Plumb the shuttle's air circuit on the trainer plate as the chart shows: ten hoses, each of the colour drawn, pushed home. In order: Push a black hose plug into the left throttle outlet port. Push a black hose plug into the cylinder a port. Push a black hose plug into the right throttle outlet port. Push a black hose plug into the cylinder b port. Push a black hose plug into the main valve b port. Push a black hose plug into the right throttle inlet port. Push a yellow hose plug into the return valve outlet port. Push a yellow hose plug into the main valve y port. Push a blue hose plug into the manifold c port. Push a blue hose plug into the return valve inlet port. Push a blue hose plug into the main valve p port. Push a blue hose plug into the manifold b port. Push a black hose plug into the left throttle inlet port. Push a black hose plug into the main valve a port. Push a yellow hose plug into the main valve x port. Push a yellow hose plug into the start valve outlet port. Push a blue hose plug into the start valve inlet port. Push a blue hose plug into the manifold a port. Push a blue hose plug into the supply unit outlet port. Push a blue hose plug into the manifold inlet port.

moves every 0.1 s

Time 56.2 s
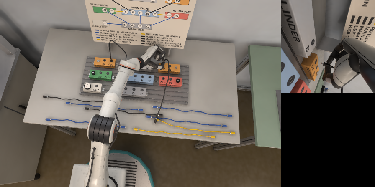C571 R537785396586550491511500599000t524553654i526580656m509564589r485562579l468559572e461700279

Rt502514493i503485492m500501498r500501498l500501499
Rt501510495i502489494
Rr500500499l501500500
Rm500500501r500500501
hold
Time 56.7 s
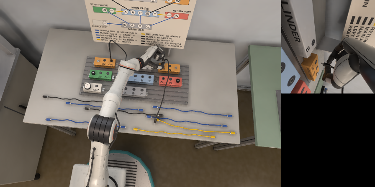C571 R537785396586550491510500599000t524553655i526580656m509565587r485562578l468560571e461700279

hold
hold
hold
hold
hold
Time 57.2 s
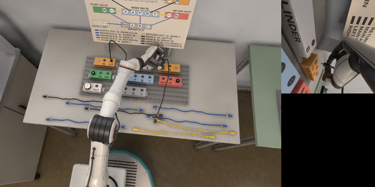C571 R537785396586550491510500599000t524553655i526580656m509565588r486562579l468560571e461700279

R500502499501501500500
R500505499503501500500
R501506498
R501505498502500500500t501513494i502487493m500499501l501500501
R501505499t502515493i503485492
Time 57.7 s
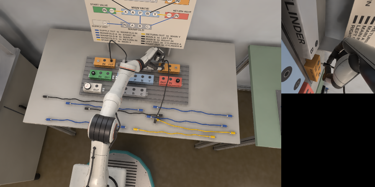C571 R537788396586551492511496599000t524553655i526580656m509564588r486562579l469560572e461701280

R500505499t501511495i502488494
R500505499i502489494
R499504499
R499503499
R498503499i502488493
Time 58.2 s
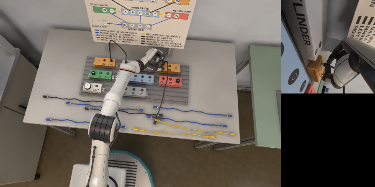C571 R537790396586550492511496599000t524553655i526580657m509564589r486562579l469560572e461702280

R497503499t502514493i503486492r500499500
R496503499t502516492i503484490
Rt503519491i504482489
R498502499t504521489i505479487
R498502499500500500500t504523488i505478486
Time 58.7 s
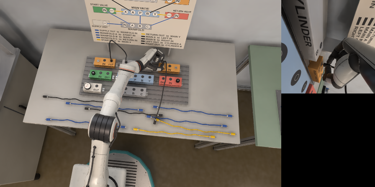C571 R536791396586550492511496599000t523553655i526580657m509564589r486561579l469560572e461702281

hold
hold
R498505499i505477485
R498507498
R498510497
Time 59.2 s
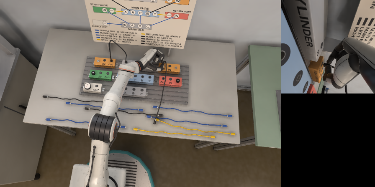C571 R536791396586550492511495599000t522553655i526580657m509564589r486561579l469560572e461702281

R498511497
R498513497
R498514497
Rt507522488i505478486
hold
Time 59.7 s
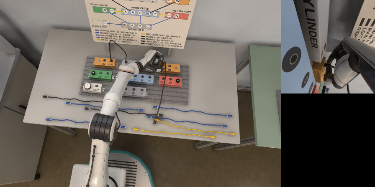C571 R536793396586550493511495599000t520554654i526581657m509564589r486561579l469560572e461703281

hold
hold
hold
R499505498
R499502499
R499499499500500500500
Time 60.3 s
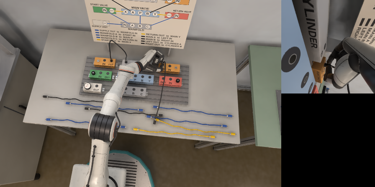C571 R536793396586550492511496599000t521554654i526580657m509564589r486561579l469560572e461703281

R500497499
hold
Rt506521489i505479487
Rt505517491i504483490m500501499r500501498l500500499
Rt504512494i503487493m500501498l500501498
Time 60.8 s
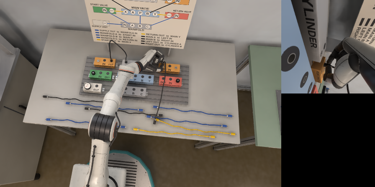C571 R536793396586550492511495599000t522554654i527580657m509564589r486561579l469560572e461703281

Rt502508496i501491495m500501499l500500499
Rt499503499i496496498m500499500r500500501l500500501
R499499499t499499500i498500500m500499501r500499502
Ri499501500m500499501l501500501
Rt500498500i499502500
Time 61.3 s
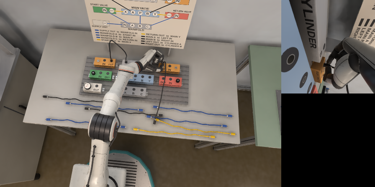C571 R535793396586550492511495599000t522552655i526581658m509564588r486561580l468560572e460702281

Rt500498499i499503499
Rt500494500i499506499m500499503r500499502l500499502
Rt501494500m500499508r500498506l501497504
Rt502496500m500499512r500498505l501497508
Rt502499500m500498510r500498509l501499504
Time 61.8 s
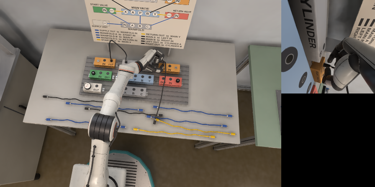C571 R535792396586550492511495599008t522546655i525588657m509562596r486559585l469557577e460702281

R499498499m500500508l502497505
R491492500t501500500m500500503r500499507l501498504
R481486499m500501503r500500503l501499505
R475482493499497501500r500500502l500500502
R475481484498492503500l500501502
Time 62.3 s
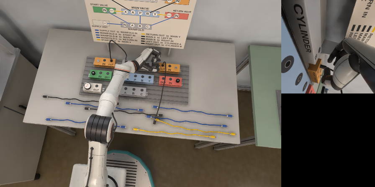C571 R528788395586550494509496599008t524546654i525588657m509562604r486557593l470555584e457698278

R478485471497487505500m500500501
R481489459496483508500
R484492451494481510500
R485493447493481511500
R487495453492484511500
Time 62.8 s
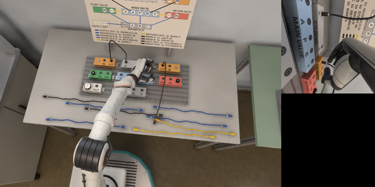C571 R517782375577561517477503597008t524546654i525588657m509561605r486557593l470556585e456678252

R493498467493489508500
R497501479495493506500
R498502481496495505500
R499501482496495505500
R498501483496495504500
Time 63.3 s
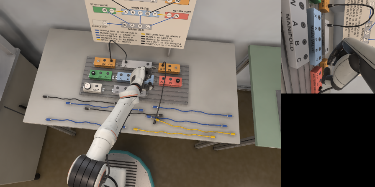C571 R512781363568570522461508592008t524546654i525588657m509561605r486557593l470556585e456673239

R498501480495494505500
R497501468490489507500
R498501458486485508500
R500503456483484509500
R501504460481484510500
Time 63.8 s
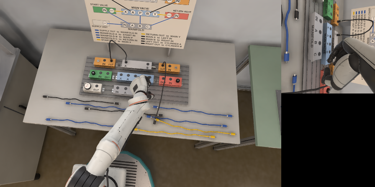C571 R510782346554581523440518577008t524546654i525588657m509561605r486557593l470556585e456670230

R505505463478485511500
R507507467477486511500
R510509470477487512500
R512509473477488512500
R515510475477489514500
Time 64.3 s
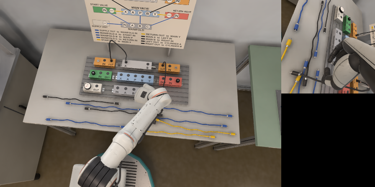C571 R512786328532595501416528547008t524546654i525588657m509561605r486557593l470556585e466674239

R517512478478491515500
R517513482480493515500
R516512485483495514500
R513509489487497511500
R509507492491499507500
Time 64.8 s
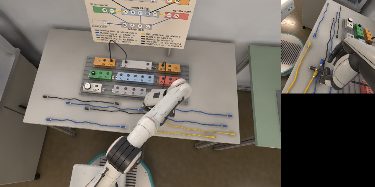C571 R518792317508596475405515528008t524546654i525588657m509561605r486557593l470556585e484689256

R504504496
hold
hold
hold
R498504492503500499500
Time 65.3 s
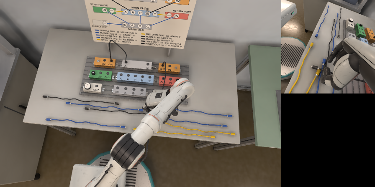C571 R519793316505596471405514527008t524546654i525588657m509561605r486557593l470556585e486692258

R497509484506499498500
R496512478508499497500
R495513478509499496500
R496513484507499496500
R499512490504500497500
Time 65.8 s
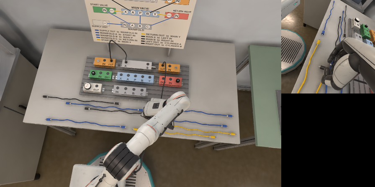C571 R518800308512598484405516528008t524546654i525588657m509561605r486557593l470556585e481684249

R501511496502500499500
R502510499
R502510501501500500500
R501509502
R500504501
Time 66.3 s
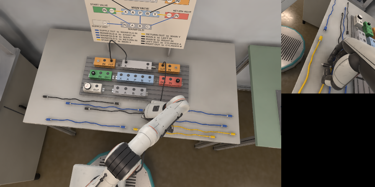C571 R519807308513598486406516528008t524546654i525588657m509561605r486557593l470556585e482685250

hold
R500499499
Rt500505500i501495500
hold
Ri500494500
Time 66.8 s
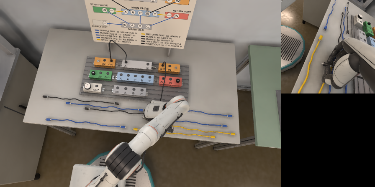C571 R519807308513598486406516528001t524550654i526584657m509561605r486557593l470556585e483685250

Rt500503500i500494500
hold
Rt501502498i501496497l500500499
Rt502511494i503488492m500500496r500500497l501500497
Rt503519489i504481487r500500496l501501496
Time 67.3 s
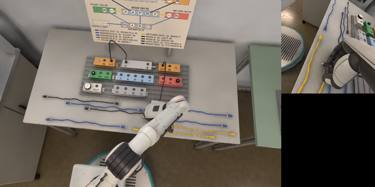C571 R519807308513598486406516528000t525551653i527580656m509562603r486557592l470556583e483685250

Rt503521489i504480488m500500495r500500496l501501496
Rt503521490i503480489m500500495r500500496l501501496
Ri502480489r500500496l501501497
Rm500500496r499501496l500501497
Rt504521489m500500496r499501496l500501497
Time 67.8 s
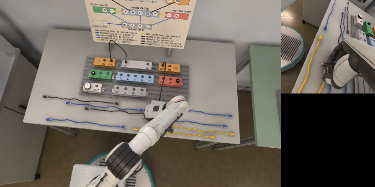C571 R519807308513598486406516528000t524552654i526579656m509562596r486558585l470558577e483685250

R499496499
R499490499m500500496r500501496l500501497
R497482501500500498500
R493475505499500495500m500501497r500501497l500501497
R484474511500501489500m500502498r500502498
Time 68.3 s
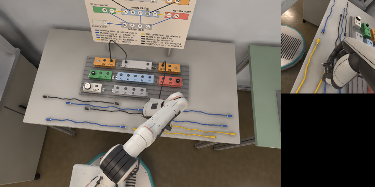C571 R517799309518597485407522528000t524552654i526579656m509562590r486559580l469559573e479682247

R474480518501502482500
R466483524504503478500
R465484528508504476500
R468484530513504477500
R471486532518504479500
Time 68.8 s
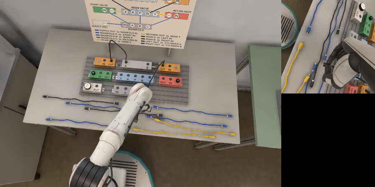C571 R503790325555583494425553540000t524552654i526579656m509564590r486560580l469559572e458672237

R476487535522504482500
R480488537524503485500
R485490537524501489500
R490493535523498493500
R494495534522497496500
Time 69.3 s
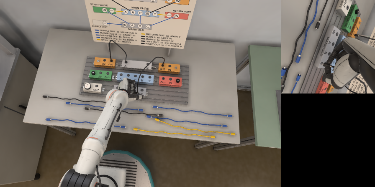C571 R496784346573565521440547565000t524552654i526579656m509564590r486560580l469559572e451670229

R498496538523495498500
R501497543524493500500
R504499537519493501500
R505501527513493502500
R504502521509493503500
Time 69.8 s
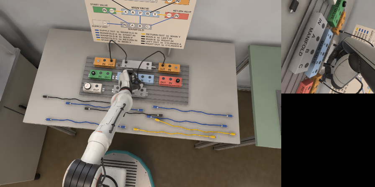C571 R497782365570556545434526570000t524552654i526579656m509564590r486560580l469559572e453672236

R506502519508493503500
R507501519508494502500
R512501528510491503500
R520503542513485505500
R525506545511481506500
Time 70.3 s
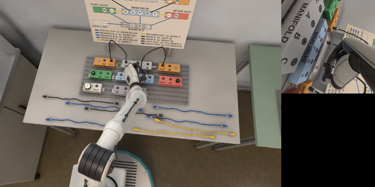C571 R503783385554550568419508558000t524552654i526579656m509564590r486560580l469559572e462677249

R524507541509480505500
R520505532507482503500
R516504523505486501500
R510501514503491500500
R504500505
